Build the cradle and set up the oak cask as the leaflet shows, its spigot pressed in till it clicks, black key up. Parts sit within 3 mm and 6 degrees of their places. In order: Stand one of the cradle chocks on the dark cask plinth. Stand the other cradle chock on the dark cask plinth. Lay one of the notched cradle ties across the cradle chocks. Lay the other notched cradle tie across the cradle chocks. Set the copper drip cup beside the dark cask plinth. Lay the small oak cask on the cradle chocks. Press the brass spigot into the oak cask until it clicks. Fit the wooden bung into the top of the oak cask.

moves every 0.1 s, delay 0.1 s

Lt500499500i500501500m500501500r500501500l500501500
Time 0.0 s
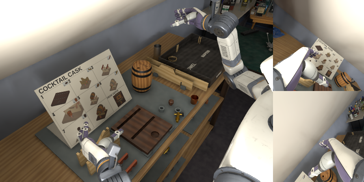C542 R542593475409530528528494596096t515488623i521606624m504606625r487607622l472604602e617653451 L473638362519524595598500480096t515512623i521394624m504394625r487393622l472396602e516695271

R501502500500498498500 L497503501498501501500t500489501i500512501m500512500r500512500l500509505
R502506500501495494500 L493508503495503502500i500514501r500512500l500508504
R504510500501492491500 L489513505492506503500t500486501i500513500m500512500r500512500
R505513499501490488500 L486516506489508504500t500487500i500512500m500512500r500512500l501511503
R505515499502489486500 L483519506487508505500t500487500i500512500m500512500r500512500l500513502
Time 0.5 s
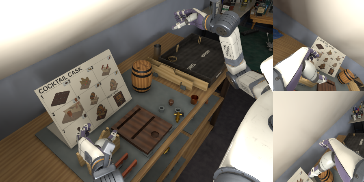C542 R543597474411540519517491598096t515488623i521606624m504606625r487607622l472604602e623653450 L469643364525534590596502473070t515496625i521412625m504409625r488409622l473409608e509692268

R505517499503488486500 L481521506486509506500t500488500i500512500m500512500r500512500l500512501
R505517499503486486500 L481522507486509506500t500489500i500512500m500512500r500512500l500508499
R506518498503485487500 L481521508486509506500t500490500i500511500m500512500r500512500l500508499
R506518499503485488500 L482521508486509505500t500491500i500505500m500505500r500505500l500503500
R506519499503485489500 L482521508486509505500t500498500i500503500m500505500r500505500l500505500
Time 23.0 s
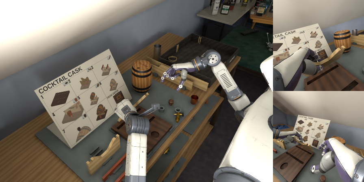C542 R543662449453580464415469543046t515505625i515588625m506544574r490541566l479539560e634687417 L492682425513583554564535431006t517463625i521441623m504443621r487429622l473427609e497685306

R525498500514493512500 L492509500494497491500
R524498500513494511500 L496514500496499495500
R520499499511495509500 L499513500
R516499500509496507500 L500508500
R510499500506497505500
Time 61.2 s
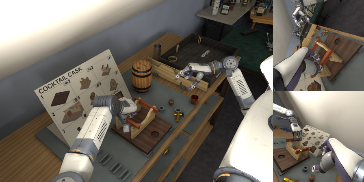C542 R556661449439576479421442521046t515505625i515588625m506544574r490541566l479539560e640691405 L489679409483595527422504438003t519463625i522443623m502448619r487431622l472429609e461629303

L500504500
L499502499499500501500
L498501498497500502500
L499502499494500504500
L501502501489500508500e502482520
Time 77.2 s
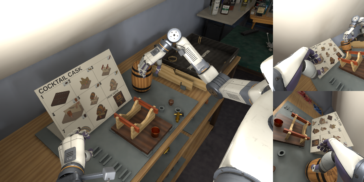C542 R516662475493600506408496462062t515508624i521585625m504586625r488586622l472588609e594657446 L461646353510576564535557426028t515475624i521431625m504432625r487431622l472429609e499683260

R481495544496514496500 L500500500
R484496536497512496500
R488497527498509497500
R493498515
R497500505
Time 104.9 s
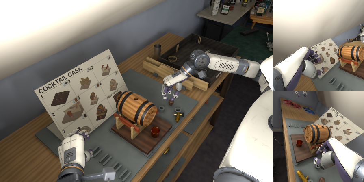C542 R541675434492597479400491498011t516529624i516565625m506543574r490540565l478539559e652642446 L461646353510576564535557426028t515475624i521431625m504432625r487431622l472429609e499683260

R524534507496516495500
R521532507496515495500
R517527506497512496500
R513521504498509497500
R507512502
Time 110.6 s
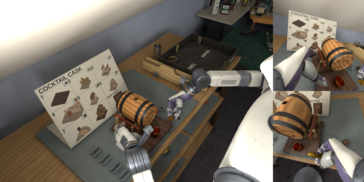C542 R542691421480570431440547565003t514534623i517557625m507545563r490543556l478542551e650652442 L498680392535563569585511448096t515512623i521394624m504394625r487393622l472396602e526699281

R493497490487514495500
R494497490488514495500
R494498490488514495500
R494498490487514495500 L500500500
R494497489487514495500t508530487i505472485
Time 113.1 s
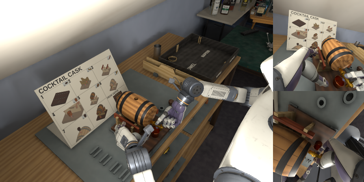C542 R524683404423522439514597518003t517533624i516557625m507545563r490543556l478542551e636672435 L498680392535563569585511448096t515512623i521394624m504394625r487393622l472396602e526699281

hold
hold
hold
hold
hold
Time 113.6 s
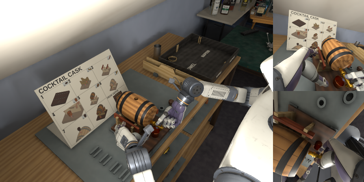C542 R524683404423522439514597518003t515533624i516557625m507545563r490543556l478542551e636672435 L498680392535563569585511448096t515512623i521394624m504394625r487393622l472396602e526699281

hold
hold
hold
hold
hold
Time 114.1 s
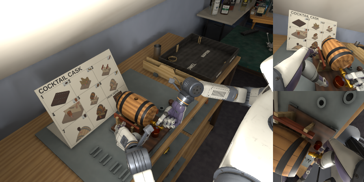C542 R524683404423522439514597518003t514534624i516557625m507545563r490543556l478542551e636672435 L498680392535563569585511448096t515512623i521394624m504394625r487393622l472396602e526699281

hold
hold
hold
hold
hold
Rt505530486
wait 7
L494495506499504498500
L487489512499508495500
R499501501500500501500 L481484517498511492500
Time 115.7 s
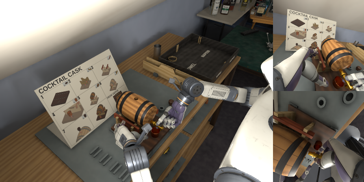C542 R524683403423522440514597518003t514534624i516558625m507545563r490543556l478542551e636672435 L496678395540563567582508443096t515512623i521394624m504394625r487393622l472396602e520698284

Rt506530487i506472486 L478483519497513490500
R500500500501500502500 L475483521496514490500
R500499500 L475485523497515490500
L475488524497515489500
R500500501501500501500 L475492523497515489500
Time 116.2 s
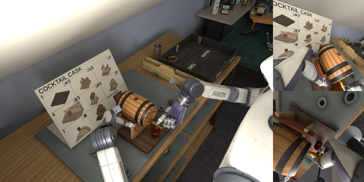C542 R524683404423521440512598519003t515534624i516558625m507545563r490543556l478542551e636672434 L485670405566556549565490424096t515512623i521394624m504394625r487393622l472396602e498687300

L475495524496515489500
R500500501500500502500 L476498524496515490500e474467535
L480502524497515490500e475465533
R500500500500500501500 L486507523497513490500e483468531
R500500500501500501500 L504512518498508493500e495484519
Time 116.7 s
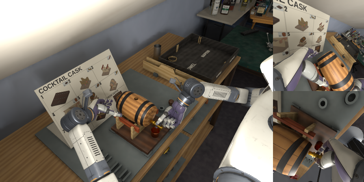C542 R524683404422519440509598519003t515534624i516558625m507545563r490543556l478542551e637672434 L475669417587544525538475411096t515512623i521394624m504394625r487393622l472396602e485670318

R500500500 L522515512499503497500e502501502
L527514506e505510493
R501500499500500501500 L520509503
L510506502
L504503501500500500500
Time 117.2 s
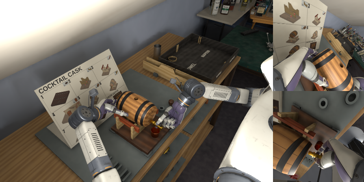C542 R524684404422519440508598520003t515534624i516558625m507545563r490543556l478542551e638672434 L484675420588542522535473410096t515512623i521394624m504394625r487393622l472396602e487672317

hold
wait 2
R499499500
R498499501501499500500
R498500502
R498500502
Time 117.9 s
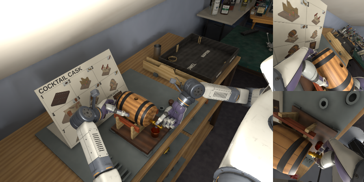C542 R523683404423519440508597521003t515534624i516558625m507545563r490543556l478542551e637672434 L485675420588541522535473410096t515512623i521394624m504394625r487393622l472396602e487672317

R498500501
R497500502
R497500503
R496500503
R495499503
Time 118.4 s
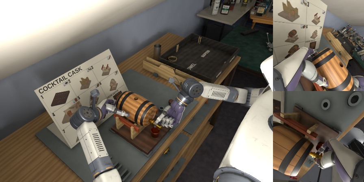C542 R522683405423519439508597521003t514534624i516558625m507545563r490543556l478542551e636672434 L485675420588541522535473410096t515512623i521394624m504394625r487393622l472396602e487672317

R495499504
R495499505
R494500505 Lm500502501
R501500499 L500500500
Li500503501
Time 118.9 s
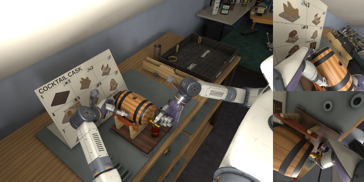C542 R520684407423519439508598521002t512534623i516558625m507545563r490543556l478542551e635673434 L484675421588542522535474410096t515512623i521392623m504391625r487392621l472396602e487672318

Li500504501m500504501
R500499500 L501500499500500500500i500501500m500502500
hold
hold
L502500499m500502501
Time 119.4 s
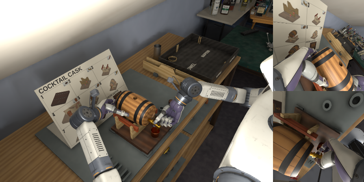C542 R521684406423519439508597521003t514534624i516558625m507545563r490543556l478542551e635673434 L484675421588542522535473410096t515512623i521394624m504393625r487393622l472396602e487672317

L503500498e497499495
Li500502501
hold
Lm500504501
Rt508530486 Li500504501m500505501
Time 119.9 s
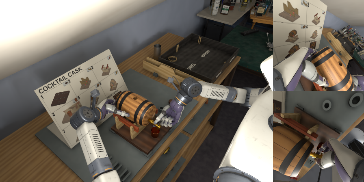C542 R521684406423519439508597521002t513534623i516558625m507545563r490543556l478542551e636672434 L485675420588542522535474410096t515512623i521393624m504392625r487393622l472396602e486672316

hold
Li500504501
R498499501 Li500505501m500505500
Li500507502
R499499500 Li499508502
R500499500 Li499510503m500505501
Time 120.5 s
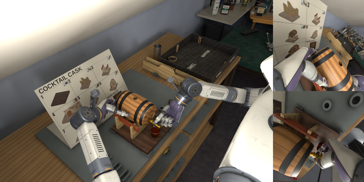C542 R521684406423519439508598521002t514534623i516558625m507545563r490543556l478542551e636672434 L485675420588542523536473410096t515512623i521394624m504393625r487393622l472396602e486672316

R500498500 Li499511503m500505501
R500498500 Li500512503
R500499501 Li500513503
R500500501
R500500499 Lm500502501
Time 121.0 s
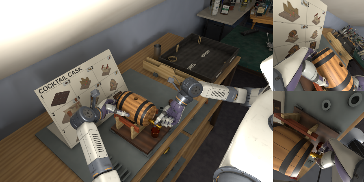C542 R522684406423519439508598521002t514534623i516558625m507545563r490543556l478542551e636672434 L485675420588542523536473410096t515512623i521398625m504396625r487393622l472396602e486672316

hold
Lm500501500
R499499498 Lm500499500
R499500498
R500499498 Lm500499500
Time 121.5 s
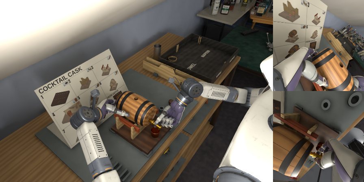C542 R522684405423519439508597521002t514534623i516558625m507545563r490543556l478542551e636672434 L485675420588542523536473410096t515512623i521399625m504396626r487393622l472396602e486672316

R500498498 Lm500499499
Lm500498499
R501499499
R501499500 Lm500499500
R500499501
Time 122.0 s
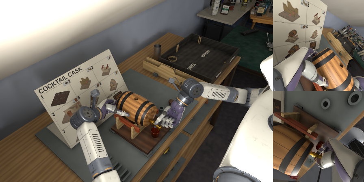C542 R522683405423519440508597521002t515534623i516558625m507545563r490543556l478542551e637672434 L485675420588542522535473410096t515512623i521399625m504394625r487393622l472396602e486672316

R498499500
R498500500
hold
R500499501
R501499501
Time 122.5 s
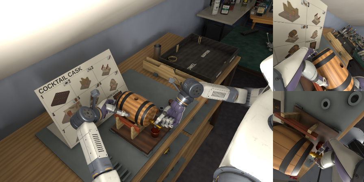C542 R522683405423519439508597521002t515534623i516558625m507545563r490543556l478542551e637672434 L485675420588542523536473410096t515512623i521399625m504393625r487393622l472396602e486672316

R501499500 Li499510502
R501499500
R502500500
hold
R500500501
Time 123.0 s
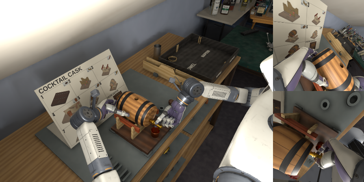C542 R523683405423519440508597521002t515534623i516558625m507545563r490543556l478542551e637672434 L485675420588542522535473410096t515512623i521400626m504393625r487393622l472396602e486672316

R499500501
R499501501
R499500501
hold
R499499500
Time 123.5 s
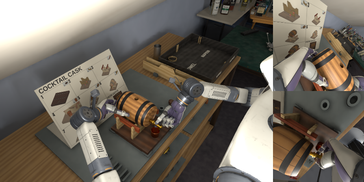C542 R523683405423519439508597521002t515534623i516558625m507545563r490543556l478542551e637672434 L485675420588542523535473410096t515512623i521400626m504393625r487393622l472396602e486672316

Li500509502
R500501501
R501501501 Li500509502
R501501500
R501501499
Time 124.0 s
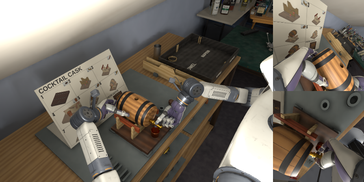C542 R523684405423519439508598521002t515534623i516558625m507545563r490543556l478542551e638672434 L485675420588542523535473410096t515512623i521400626m504393625r487393622l472396602e486672316

R501502499
R500501500
R499501501 L501500499i499506501
R498500501
R498500501
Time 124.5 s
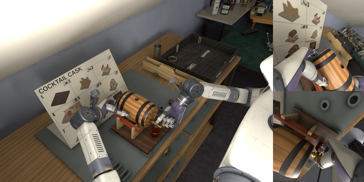C542 R523684405423519440508597521003t515534623i516558625m507545563r490543556l478542551e637672434 L485675420588542522535473410096t515512623i521402626m504393625r487393622l472396602e486672316

R498500501 Li500506501
R499500501 Li500505501
R499500501
R499500502
R498500501
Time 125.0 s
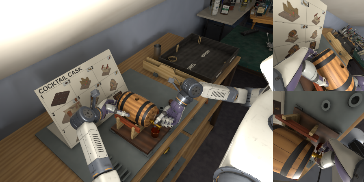C542 R522684406423519440508597521003t515534623i516558625m507545563r490543556l478542551e636672434 L485675420588542522535473410096t515512623i521401626m504393625r487393622l472396602e486672316

R498499501501500501500 Li499506501
hold
R499500501
R499500501500500501500
hold
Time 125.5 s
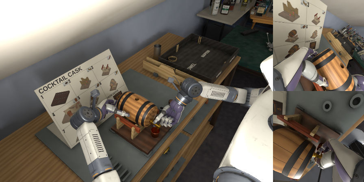C542 R521684406423519440506597522003t516534623i516558625m507545563r490543556l478542551e636673434 L485675420588542522535473410096t515512623i521401626m504393625r487393622l472396602e486672316

R499499502
R498499502
R498500502501500501500 Li499507501
R498500501 Li499508502
R499500501
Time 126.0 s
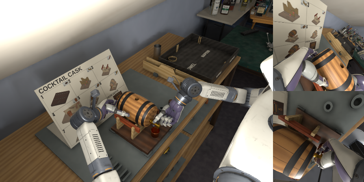C542 R521684407423518439505597523003t516534624i516558625m507545563r490543556l478542551e636673434 L485675420588542522535473410096t515512623i521401626m504393625r487393622l472396602e486672316

R498500501t504530486i506471485
R498500502 Li500508501
R498499502
R498499502 Li500507501
Li500508502
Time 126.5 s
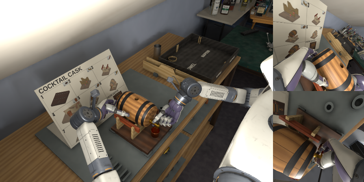C542 R520684407423518439505597523003t516534623i516558625m507545563r490543556l478542551e635673434 L485675420588542523536474410096t515512623i521400626m504393625r487393622l472396602e486672316

R498500502 Li500509502
hold
R498500501
R498499502
R498499502
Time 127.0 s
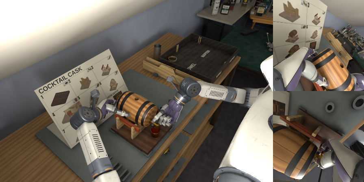C542 R520684408423518439505597523003t516534624i516558625m507545563r490543556l478542551e635673434 L484675420588542523536474410096t515512623i521400626m504393625r487393622l472396602e486672316

R498500502 Li499508502
R498500502499500500500
hold
Li500510502
R498499501
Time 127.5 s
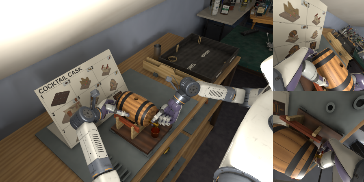C542 R519684408423518439505598521003t516534624i516558625m507545563r490543556l478542551e634673434 L484674420588542523536474410096t515512623i520399626m504393625r487393622l472396602e486672316

R498499502 Li500509502
R500500500500500500500 L500500500500500500500
hold
hold
Li500507501
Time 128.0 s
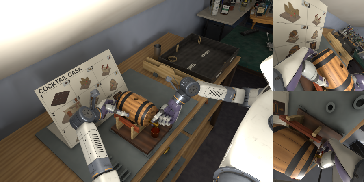C542 R519684408423518439506598521003t516534624i516558625m507545563r490543556l478542551e634673434 L484674420588542523536474411096t515512623i521400626m504393625r487393622l472396602e486672316

Rt503529487
hold
R501500500
R501500499 Li500508502
R501500499 Li500508502
hold
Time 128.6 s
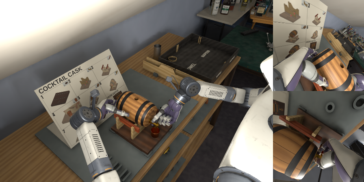C542 R520684408423518439506598521003t516534624i516558625m507545563r490543556l478542551e635673434 L484675420588542523536474411096t515512623i521401626m504393625r487393622l472396602e486672316

hold
L493496498i500506501
L483492496
L472487492500499501500
L469485487499498503500i500495499
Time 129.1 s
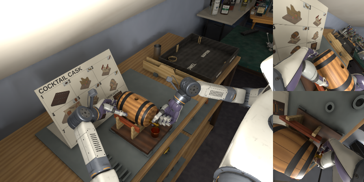C542 R520684408423518439505598521003t516534624i516558625m507545563r490543556l478542551e635673434 L480672419588542523536474410096t515512623i521407627m504393625r487393622l472396602e484669316

L484490478498495509500i500489498
L504497471498491514500i500488497
L520503468500488515500
L525504469502486514500
L527507473504485512500
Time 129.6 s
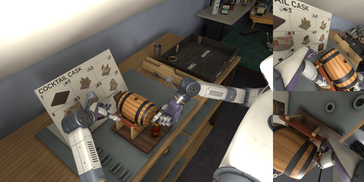C542 R520683407423518439506598521003t516534624i516558625m507545563r490543556l478542551e635673434 L478671407574558534553481417096t515512623i521395624m504393625r487393622l472396602e483675297

L528508475506485511500
Rt502529487i506470485 L529510478507485510500
L529511481507485509500
L526513485507485508500
L523512488507486507500
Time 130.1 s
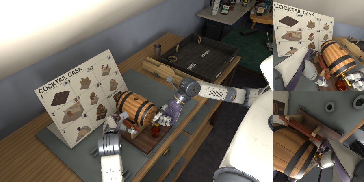C542 R520684407423518439506598521003t516534624i516558625m507545563r490543556l478542551e635673434 L491676396549565559576501435096t515512623i521394624m504393625r487393622l472396602e499688278

L519511491506488505500
L514508494504491504500
L507504497
hold
Rt501529487 L499501500500500500500
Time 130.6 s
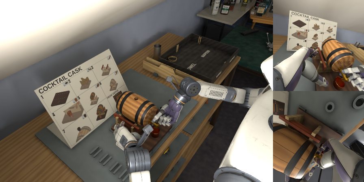C542 R520684407423518439506598521003t516534624i516558625m507545563r490543556l478542551e635673434 L497679392534563570585512448096t515512623i521394624m504393625r487393622l472396602e512694274

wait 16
Rt500529487i506470484
hold
hold
hold
hold
hold
hold
hold
hold
L495494506499503498500
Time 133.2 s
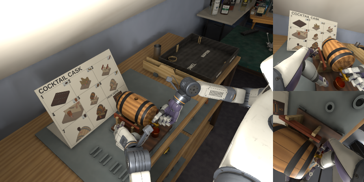C542 R520684407423518439506598521003t515534624i516558625m507545563r490543556l478542551e635673434 L497680392534563570585512448096t515512623i521394624m504393625r487393622l472396602e512694274

R500500500501500499500 L488488512499507495500
R500499500501501498500 L481484517498511492500
R500499500501501498500 L477484519497513491500
R500499500501501498500 L476483521496514490500
R501499499501501498500 L475485523496515489500
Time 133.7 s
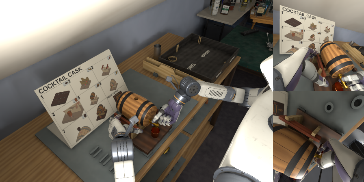C542 R520683408423521440509597522003t515534624i516558625m507545563r490543556l478542551e633673435 L490673400552560561576500435096t515512623i521394624m504393625r487393622l472396602e494685284

R501499499501501498500 L475488524497516489500
R500499500501500498500 L475491524497515489500
R500499500501500498500 L475494523497515489500
R500499499501501498500i506471485 L476497523497515489500
R500499499501501498500 L479502524497515490500
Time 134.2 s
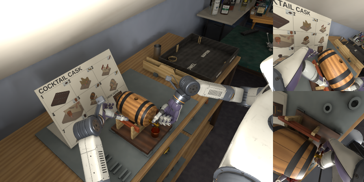C542 R520683407423525441513596524002t515534623i516558625m507545563r490543556l478542551e632672436 L478668411577550539553482417096t515512623i521394624m504393625r487393622l472396602e482672304

R500499500501501498500 L487507524497513491500
R500499500i506470484 L506513518498509494500
R500499499500500498500 L522515512499504497500
R501498499 L526513506499501499500
R500498499501500499500 L520509503
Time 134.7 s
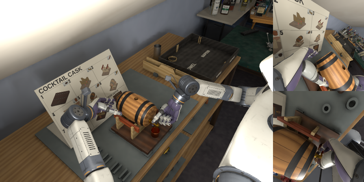C542 R520683407423528442517596524002t514534623i516558625m507545563r490543556l478542551e630672436 L480672420588542523536474410096t515512623i521394624m504393625r487393622l472396602e483668316

R500499500 L511506502
hold
L501500500
hold
hold
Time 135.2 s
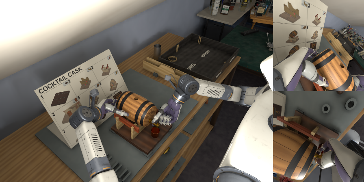C542 R520683407423529443517595525002t514535623i516559625m507545563r490543556l478542551e630672436 L484675421588542523536474410096t515512623i521394624m504393625r487393622l472396602e485670316

hold
R499499500500501500500
R498499500
hold
hold
hold
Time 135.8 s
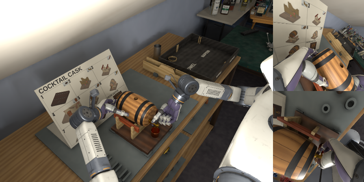C542 R519683407423529443518595525002t514535623i516559625m507545563r490543556l478542551e629672436 L484675421588542523536474410096t515512623i521394624m504393625r487393622l472396602e485670315

R499500501 L501500499
L503500498
R498499501 L503500497
R498499501 L503500497
R498499502 L503500497
R498500501 L503500497
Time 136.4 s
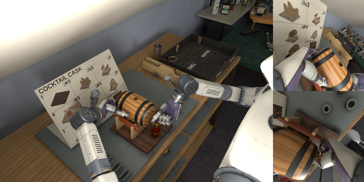C542 R519683408423529443518595525002t514535623i516559625m507545563r490543556l478542551e628672436 L485674420588542523536474410096t515512623i521393624m504393625r487393622l472396602e485671314

L503500498
Lm500503501
R499499501 Li500504501m500504501
Lm500505501
Li500504502
